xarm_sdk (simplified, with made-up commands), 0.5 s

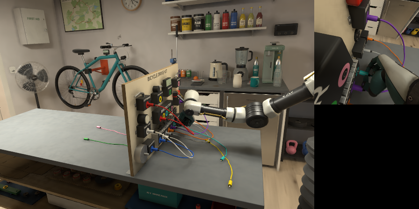R 507 -633 64, 52 -6 -85, -57 -77 -29, 2, tips 18 34 107, 19 56 108, 7 45 62, -10 43 55, -22 42 51. Base. Camera 740 532 560, -10 -95 -29, -99 12 -5
arm.set_servo_cartesian([506.6, -632.8, 63.6, -161.1, -25.4, -45.1])
arm.set_gripper_position(16)
arm.move_thumb(17.8, 33.9, 106.6)
arm.move_index(19.2, 56.0, 107.8)
arm.move_middle(6.7, 45.4, 62.5)
arm.move_ring(-9.8, 43.4, 55.5)
arm.move_little(-21.8, 41.9, 50.6)
base.move(0.0, 0.0, 0.0)

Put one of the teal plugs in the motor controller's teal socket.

arm.set_servo_cartesian([510.1, -634.4, 64.8, -161.1, -25.3, -45.1])
arm.set_gripper_position(0)
arm.move_thumb(19.6, 43.4, 101.7)
arm.move_index(20.2, 46.7, 102.4)
arm.move_middle(6.7, 44.6, 63.1)
arm.move_ring(-9.9, 43.7, 55.1)
arm.move_little(-21.4, 41.9, 50.6)
base.move(0.1, 0.1, 0.0)
